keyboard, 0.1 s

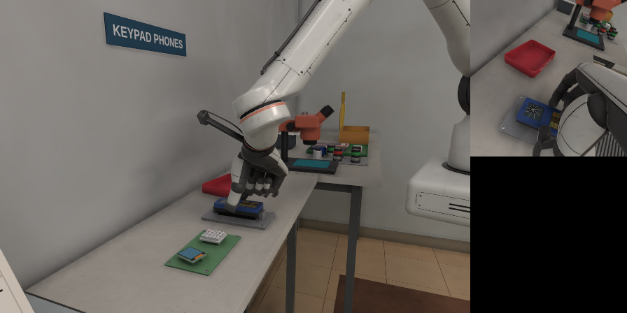R 4 277 720, -29 95 12, 40 0 92, 23, tips 24 34 155, 25 96 156, 9 62 95, -14 58 85, -30 57 77. Base. Camera 1070, 0 21 98, 100 2 0

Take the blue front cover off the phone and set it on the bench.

> r3 x15 middle 1 0 -1 ring 0 0 -1 little 0 1 -2
